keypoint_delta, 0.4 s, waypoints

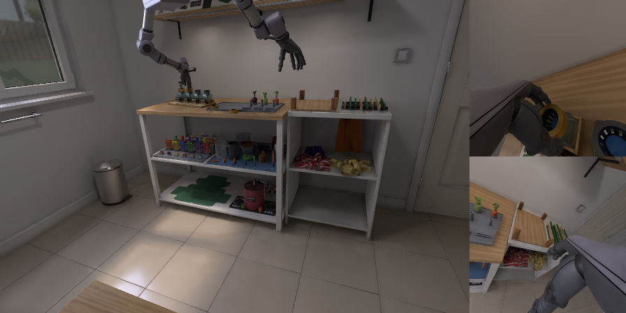R 260 76 1312, 0 100 0, 80 0 60, 96, tips 15 -12 123, 26 105 124, 5 106 125, -16 106 122, -40 102 103. L -380 234 2085, 1 100 -1, 11 -1 -99, 66, tips 15 -6 124, 24 -87 126, 5 -87 125, -11 -40 66, -27 -38 59. Base. Camera 1206, -2 37 93, 100 6 0

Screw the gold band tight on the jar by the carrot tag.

R500500500 L500500497554501549446499455t500496500i500507500m500508500r500500500l500500500 B500500500
